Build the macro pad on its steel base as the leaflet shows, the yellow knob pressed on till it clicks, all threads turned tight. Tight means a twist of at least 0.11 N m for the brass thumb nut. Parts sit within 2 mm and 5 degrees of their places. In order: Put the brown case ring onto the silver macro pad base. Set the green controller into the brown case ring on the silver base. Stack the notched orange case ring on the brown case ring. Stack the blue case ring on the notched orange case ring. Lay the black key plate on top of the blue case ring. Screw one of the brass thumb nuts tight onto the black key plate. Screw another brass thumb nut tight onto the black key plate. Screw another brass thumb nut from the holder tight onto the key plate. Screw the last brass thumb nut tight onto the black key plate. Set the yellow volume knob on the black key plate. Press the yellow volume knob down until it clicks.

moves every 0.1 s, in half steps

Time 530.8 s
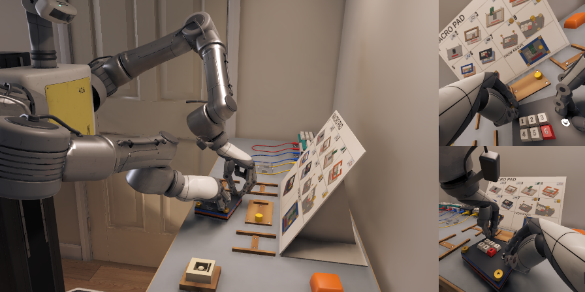C517 R500610466525580554597476491006t517540634i526561635m507562635r489544571e435543366 L517610488500600500400500510004t517459634i525443634m506436635r490455563e485500552

L502502506500538500500t502472487e499494529
L505502507500536500500t502472488r499499498
L505500507500536500500t502473488m500515492
L507500506500538500500t502473488r500499499
L507500506499538498500t501473488
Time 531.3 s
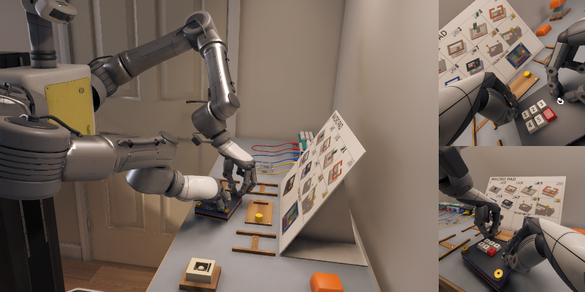C517 R500610466525580554597476490006t517540633i526561635m507562635r489544571e435543367 L517610488499600500409499540002t517459633i525443634m504437634r489454560e485499559

Rm499500502 L507500506499534498500t501474488r500499500
Rt496480504 Lt501474488
L506500504500508500500t500474488m502514493
Lt500474488
Lt500474488
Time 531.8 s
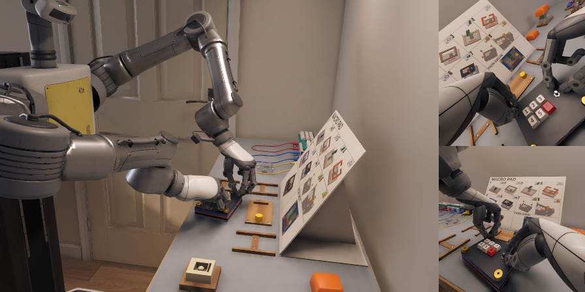C517 R500610466525580554597476490006t517540634i526561635m507562636r489544571e435542366 L517610489500600500414500551003t517459633i525443634m506437635r489453560e485499562

L501502502500500500500t500474488
Lt500474488m500515493
Lt499474489
Lt499474489
L501500502500500500500t499474489
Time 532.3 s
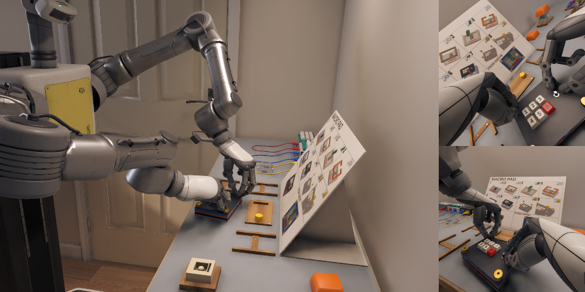C517 R500610466525580554597476490006t517540634i526561635m507562636r489544571e435542366 L517610488500600500414500550003t517459633i525444633m508435636r489453560e485499562

Rm500501501 Lt499474489i499507497m498518491
Lt499474489
Rt496479502 Lt499474489
Rm499501500 Lt499478491i499505498m500516492
Lt499491497i499502499m501507497
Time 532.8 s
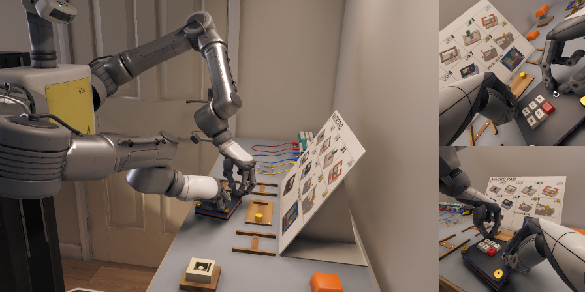C517 R500610466525580554597476490006t517540633i526561635m507562635r489544571e435542366 L517610488500600500414500550002t517458634i525445633m506434636r489453560e485499562

Lt500501500i500499500m501500500
hold
Lt500501500i500499500m499500500
Rm499500502 Lm499499500
Lt500502500i500498500m499498500
Rt496480504 Lt499506499i500493500m500495499r500501502
Lt499508500i500490501m501496499r500502506
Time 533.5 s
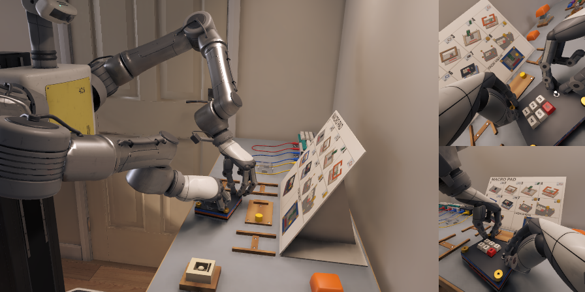C517 R500610466525580554597476490006t517539633i526561635m507562635r489544571e435543366 L517610489500600500413500550011t516462634i526440634m506431636r489453561e485499562

Li500489501m501499499r500503507
Rm500501501 Lt500502501i500494502m501502500r500502507
L504500500500488500500i500499501r500501505
L508498503500472500500m500502500
L507498501498450501500r500500502
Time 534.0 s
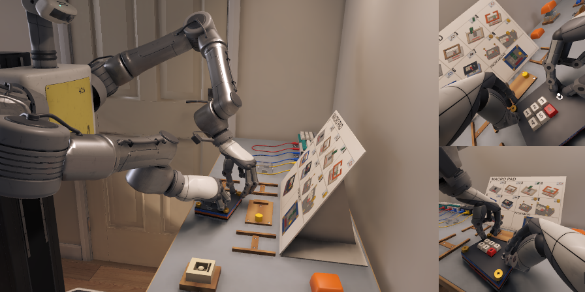C517 R500610466525580554597476490006t517540634i526561635m507562635r489544571e435542366 L518610489500600500409500542021t516468634i526431635m507431635r489457570e485499561

L504500500500430500500e501504450
L501502497500420500500
L501500497502418499500
L499500498502424499500
L500500500502434499500t500499500i500501500
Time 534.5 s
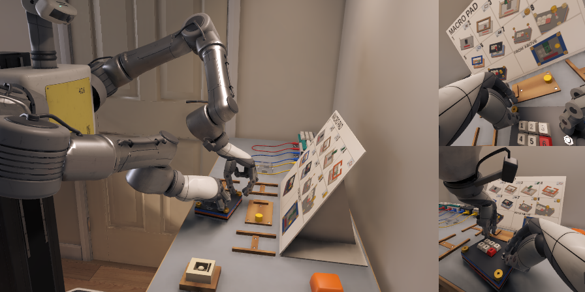C517 R500610466525580554597476490006t517540634i526561635m507562635r489544571e435542366 L518610489500600499402500479020t516467634i526431635m507431635r489457571e486502548

L500502500500448500500t500498500
L503504501500462500500t501492498i499504499m500503499r500500499e500512468
L503504501500478500500t501485496i499507498m500507498r500500497
Rt496479503 Lt500501500i500501500m500501500r501500500
Rm499500501 Li501498501r500500501
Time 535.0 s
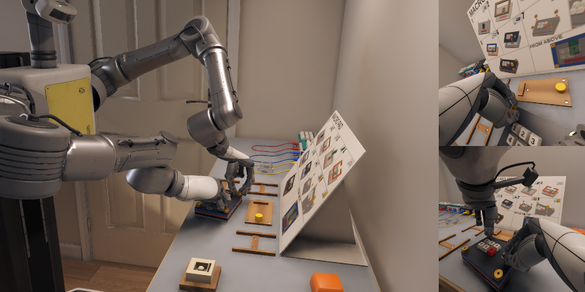C517 R500610466525580554597476490006t517540634i526561635m507563635r489544571e435542366 L518610488500600499413500451011t516463634i525436634m507435634r489457569e485504541

L503502503r500500502
Li500502501m500499501
Li500505500
Li500506499
Li500506500
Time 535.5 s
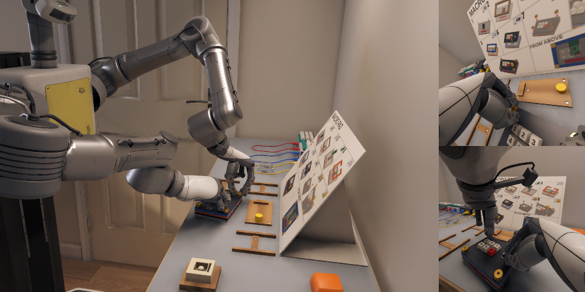C517 R500610466525580554597476490006t517540634i526561635m507562635r489544571e435542366 L518610489500600499413500451014t516465634i526438635m507433636r489457571e485504541

Rt496478503 Lt500501500i500505500
Lt500499500i500501500m500502500
Lt501487496i498505497m500507497r500500498
Lt502476492i497510495m499512495r500500497
Lt503474490i497513494m499511494r500500497
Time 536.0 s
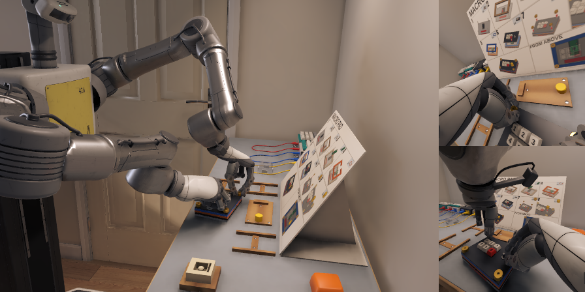C517 R500610466525580554597476491006t517540634i526561635m507562635r489544571e435542366 L518610489500600499413500451007t516462633i525441635m507438634r489457570e485504541

Lt502476490r500500497
L502500504500512500500t502475489i497513494r500500497
L502500504500526500500t502476490m500509496r500500497
L502500504500534500500t501477490m500510495r500499497
L502500506500538500500t501477490r500499497
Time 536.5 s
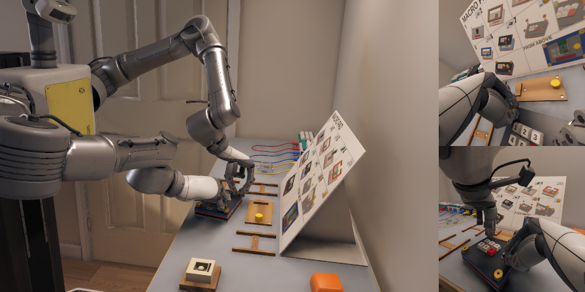C517 R500610466525580554597476491006t517540634i526561635m507562635r489544571e435542366 L518610488500600499407500464005t517461633i525442634m506437634r489456565e485503544

L502500506500538500500t501476490m500511495r500499497
L502500506500538500500t501476490r500499497
L502500506500536500500t501476490m500510496
Rt496478502 L502500504500538500500t501476490m500509496r500499499
L502500504500538500500t501476490r500499499
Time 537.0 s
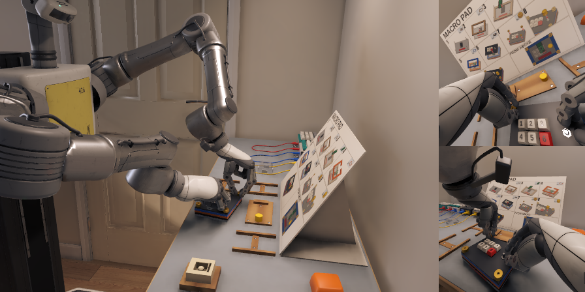C517 R500610466525580554597476491006t517540634i526561635m507562635r489544571e435542366 L518610488500600499400500496005t517461633i525442634m506439633r489454561e486501551

L502500506500538500500t500476490
L502500506500538500500t500477490
L504500505500538500500t500477490
Rt496480504 L504500505500538500500t500477490e499496529
Rm500502502 L504500505500538500500t499477490
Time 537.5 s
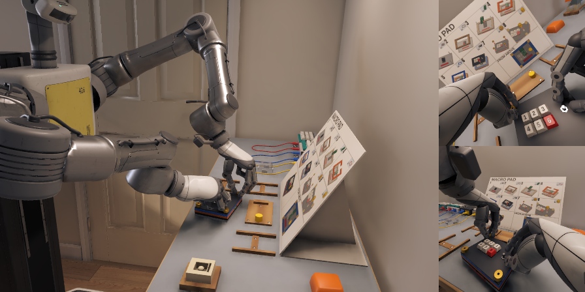C517 R500610466526580554596476490007t517539633i526561635m507561635r489544571e435543367 L517610489500600500404500528004t517460633i525441634m505439633r489454560e486500558

Rt497481504 L504500505500538500500t499477490
L503500503500538500500t499477490i497514494
L503500503500528500500t499477490m501507496
Lt499477490
Lt499477490
